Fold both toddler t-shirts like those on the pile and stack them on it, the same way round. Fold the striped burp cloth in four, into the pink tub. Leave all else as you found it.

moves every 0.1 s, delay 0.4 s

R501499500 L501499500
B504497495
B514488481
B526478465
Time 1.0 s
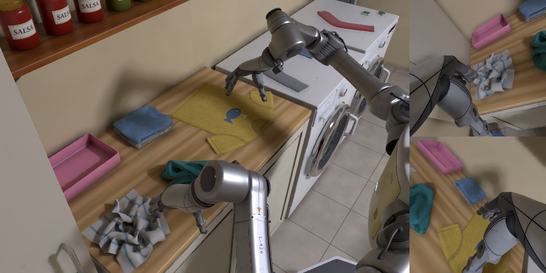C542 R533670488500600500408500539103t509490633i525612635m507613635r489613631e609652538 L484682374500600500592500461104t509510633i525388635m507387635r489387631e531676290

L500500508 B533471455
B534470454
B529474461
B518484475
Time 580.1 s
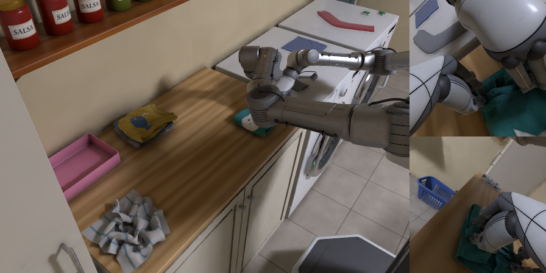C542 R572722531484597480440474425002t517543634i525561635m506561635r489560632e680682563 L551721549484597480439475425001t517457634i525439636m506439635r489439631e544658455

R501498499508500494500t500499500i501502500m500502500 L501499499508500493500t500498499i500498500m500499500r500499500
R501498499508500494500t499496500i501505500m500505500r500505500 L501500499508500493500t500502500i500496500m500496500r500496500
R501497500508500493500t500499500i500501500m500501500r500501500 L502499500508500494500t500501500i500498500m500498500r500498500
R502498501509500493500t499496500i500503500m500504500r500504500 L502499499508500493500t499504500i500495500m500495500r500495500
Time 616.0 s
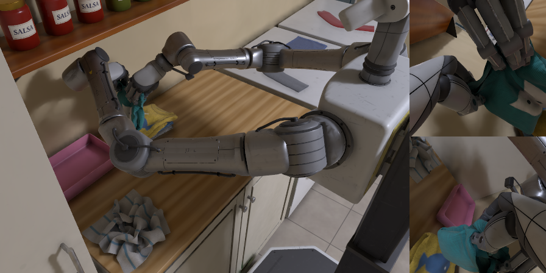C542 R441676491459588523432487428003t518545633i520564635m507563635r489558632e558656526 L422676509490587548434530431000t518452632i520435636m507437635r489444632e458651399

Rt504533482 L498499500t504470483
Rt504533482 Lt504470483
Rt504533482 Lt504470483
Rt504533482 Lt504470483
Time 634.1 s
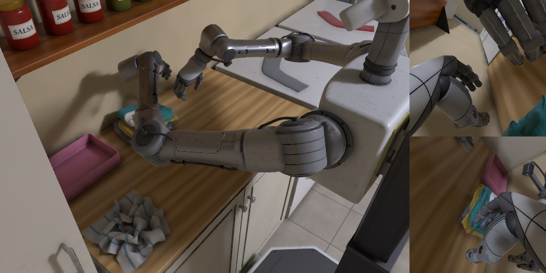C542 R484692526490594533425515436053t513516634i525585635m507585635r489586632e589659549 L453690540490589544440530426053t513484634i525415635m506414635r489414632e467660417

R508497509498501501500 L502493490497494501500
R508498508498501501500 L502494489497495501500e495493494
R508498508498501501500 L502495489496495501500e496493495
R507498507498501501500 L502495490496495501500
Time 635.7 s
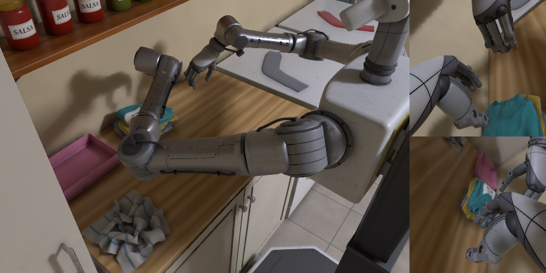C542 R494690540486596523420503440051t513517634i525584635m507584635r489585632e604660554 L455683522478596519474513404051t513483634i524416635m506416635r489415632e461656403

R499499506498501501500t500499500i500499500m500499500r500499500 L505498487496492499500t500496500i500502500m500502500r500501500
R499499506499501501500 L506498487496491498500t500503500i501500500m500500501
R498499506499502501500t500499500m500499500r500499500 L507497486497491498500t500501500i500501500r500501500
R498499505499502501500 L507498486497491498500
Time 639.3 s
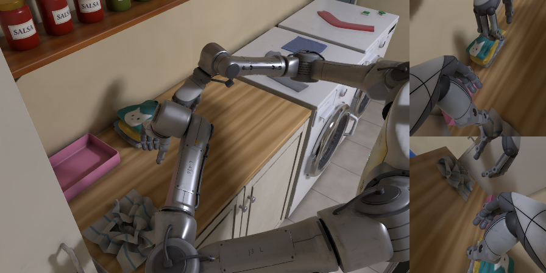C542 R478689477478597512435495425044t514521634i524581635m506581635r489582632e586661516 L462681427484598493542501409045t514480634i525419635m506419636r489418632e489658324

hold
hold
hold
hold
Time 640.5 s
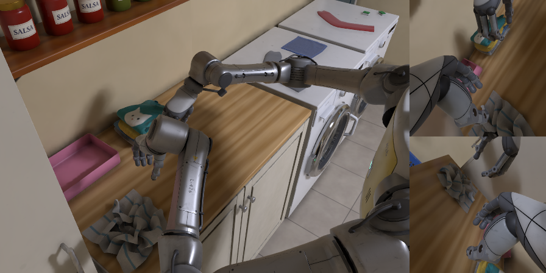C542 R474690468477597511438494422044t514521634i524581635m506581635r489582632e580661510 L460682417484598492547500412045t514480634i525419635m506419636r489418632e493658314

R482505481500499500500t500501500i500499500 L511514485503492501500t500500501i501500500
R483506482500499500500 L510513486503492500500t500498500i500502500m500502500r500502500
R484506482500498501500m500499500r500499500 L510513486503492500500t500495499i500503500m500502500r500503500
R485506482500498501500 L509513487502492501500t501484496i499509498m500505499
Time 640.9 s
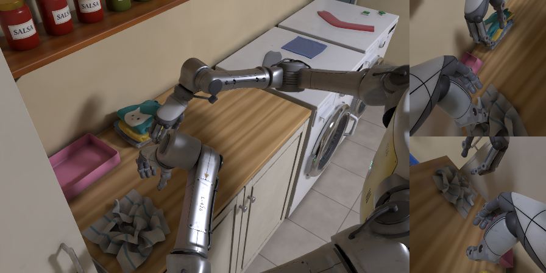C542 R466692459478597510440494420044t514521634i524580635m506581635r489581632e572661503 L465688410483598494556505417039t514477634i524421635m506422635r489421632e496664307

R485506483t500501500r500498500 L509514488502492501500t500498500i500501500m500502500r500503500
R485506484500499500500t500504500i500498500 L509513489503492501500t499504501i500499501m500499500
R487507485500498500500t500501500i500499500 L507513490503492501500t499500500i500501500m500501500r500503500
R488506485499498500500 L507512491502492501500t500502501i500500501m500501500
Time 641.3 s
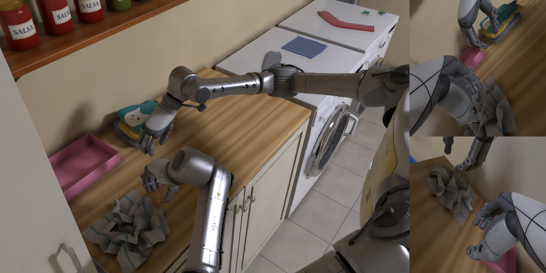C542 R458695451478597509442495419042t514522634i524580635m506580635r489581632e564661495 L469694404483599497566509425033t515473634i525424635m506424635r489424632e501672301

R488506487m500499500 L506512492502492501500t500498501i500503500m500504500r500503500
R488507488500499500500 L505512493503492501500t500501500i500501500m500501500
R489507488500498500500r500499500 L505513494503492501500t501491498i500505499m500503500r500503500
R490506488t500501500 L505512494502492501500t500499500i500501500m500501500
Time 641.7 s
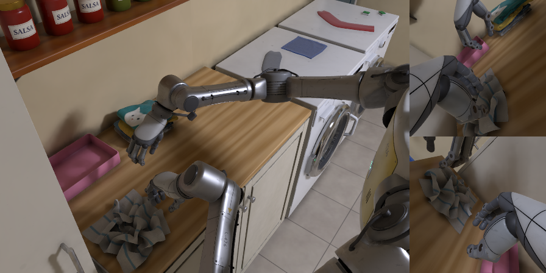C542 R451698444479597508444495418038t514524634i524578635m506580635r489579632e557661487 L472700399482598500574513434027t515470634i524427635m506426635r489427632e507678297

R491507489500499501500 L504511495502492502500t500498501i500504500m500504500r500503500
R492508491500498501500 L503511497503492502500t500501501i500501500m500502500
R493507491i500499500m500499500 L502511499503493501500t501491497i500505498m500503499
R494507492500499500500t500503499i500498499m500500501 L501512500502495500500t500499500i501500500m500501500e505507502
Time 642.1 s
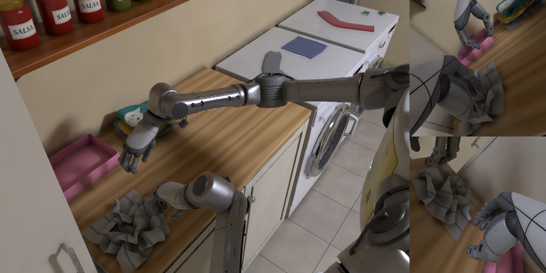C542 R446702438479598507446494416039t514523634i524578635m506579635r489579632e552660480 L474705396481598501581517444022t516467633i524430635m506429635r489431632e512685296

R495508492500499500500t501508499i500496499m500499500 L501512500501496500500t500499500i500499500r500501500
R496508494500498500500t500501500i501500500m500501500 L500512500500497501500t500494499i499503500m500502500
R497507495t500498501m500498500r500499500 L500512501500498501500t500502501i500499501m500500501
R498507496500499500500i500501501 L500511501501498501500t499503501i500499501
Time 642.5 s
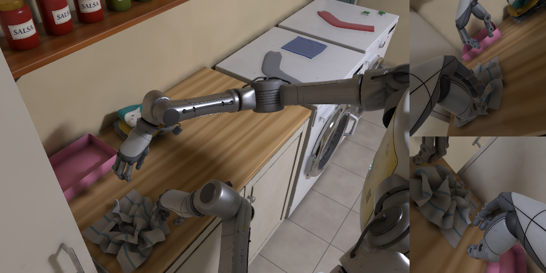C542 R441705434479597507447494415038t514524634i524578635m506578635r489578632e548660473 L474711394479598503587520455015t516464634i524433634m506432635r489433632e516691296

R498507496499499500500 L500511501501498500500t500496499i500501499m500502499
R499508497 L499510501500498500500t500501500i500501500m500502499
R500509497 L499509502500498500500t500499500
R500510498 L499507502501498501500t500497499i500502500m500501500r500504500
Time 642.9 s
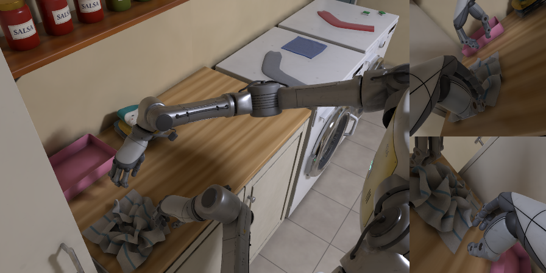C542 R439709431479598506449494414034t515527634i525577635m506578635r489578632e546659467 L474716394478597503589521459009t517460633i524435635m506434635r489434632e518693296

R500510499 L498505502501498501500t501491497i500505498m500502499
R501510498 L497503502t499503501i500501500m500500501r500499500
R502510498 L496501503
R502510499 L495501503
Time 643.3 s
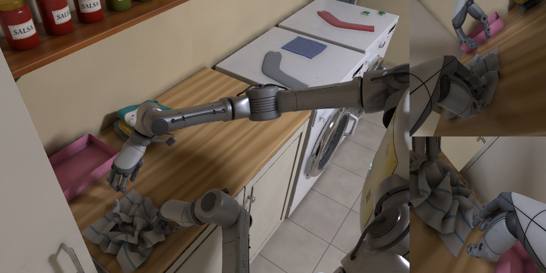C542 R437714429479598505450494414035t514525634i525577636m506576635r489577632e544659463 L473721394478598503590521462011t517462634i525434635m506435635r489434632e521696297

R501510499 L493501504
R501508499 L493501504
R502506499 L494500503e495496504
R503505499 L495500503e495496503
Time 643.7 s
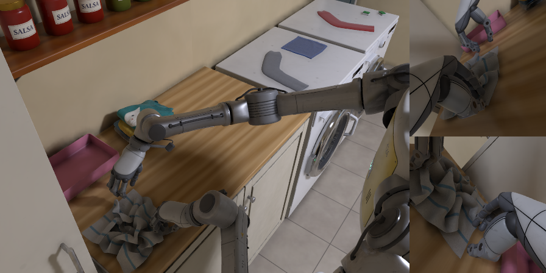C542 R436719428479598505450494414035t514525634i525577636m506576635r489577632e544660459 L471723395477597504590522464009t517461634i525436635m506435635r489435632e521697298

R503504500 L497501502
R503503500
R503503500 L501501501
R503502499 L501502501
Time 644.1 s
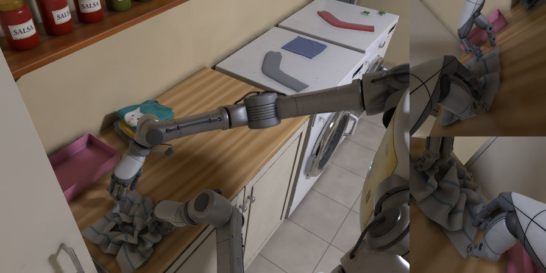C542 R436723428479598505450494414035t514525634i525577636m506576635r489577632e543661455 L468724397477597504590522464012t516463634i525436635m506435636r489434632e520696300

R503502499 L501502500
R503502500 L502502500
hold
L501502501
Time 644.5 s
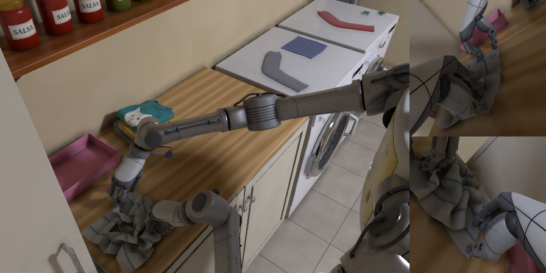C542 R435725428479598505450494414035t514525634i525577636m506576635r489577632e542660453 L467725397477597504590522464012t516463634i525436635m506435636r489434632e519696300

R503502500 Lt500502500
R503502500500499500500
Lt500503500
Lr499500499
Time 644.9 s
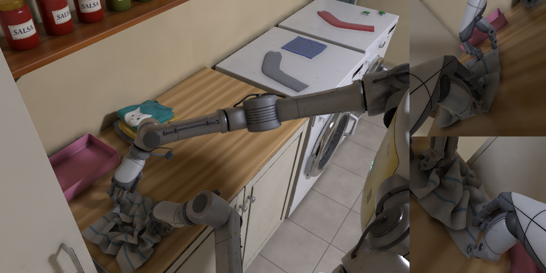C542 R435726427479598505450494414035t514525634i525577636m506576635r489577632e541659450 L467725397477597504590523464011t516462634i525436635m506435636r489434632e520696300

R504502501t500501499 Lt499503501
Rt500503500i500498500m500499500r500498500 Lt499504501i500498500m500499499r500499500
R504502502497500502500t501506499i500497499r500495500 L500501501500500499500
R505501503495500503500t501513498i500493498m500497499r500494500 Lt499506501i500497500m500497500r500498500
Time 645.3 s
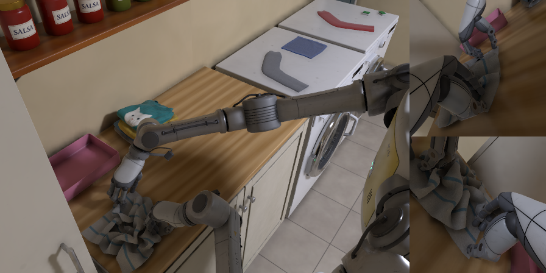C542 R435726427479598506451495413036t514524634i525577636m506576635r489577632e541658448 L467725397477597504590523464011t516463634i525436635m506435636r489434632e520696300

R505501504t502523494i499488497m500494498 L499501502499500499500t499507501r500498500
R505501503497500501500t503531489i498484495m500491497r500497500 L499501502499500499500t499508501i500498500m500497500r500497500
R504500501t502527489i498485495m500491497r500497500 L499502502499500498500t499508501i500498500m500498500
R504498502498500501500t500513495i499492498m500493499r500496500 L500502501t499508501i500498500m500498500r500498500
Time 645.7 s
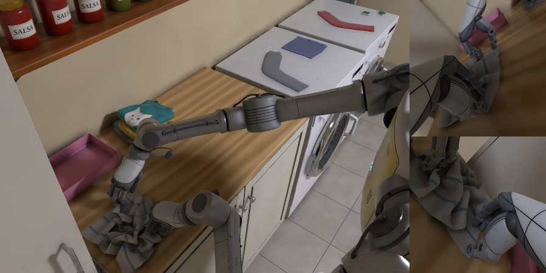C542 R435726428478598505451494413034t514525634i525575635m506576635r489575632e541659450 L467725397478597504590522464013t516463634i525434635m506435635r489434631e519696300

R504498503t499509497i500491498m500495500r500496500 L500502501499499499500t498509501i500498500m500498500r500498500
R504499504t496482507i502507503m500504503r500499500 L500502501499499499500t498510501i500497500m500497500r500497500
R504498503499500501500t497483507i501507503 L500502501499500498500t498510501
R505498502t497486505i501505502m500503502r500499500 L500502501t498511501i500497500m500498500r500497500
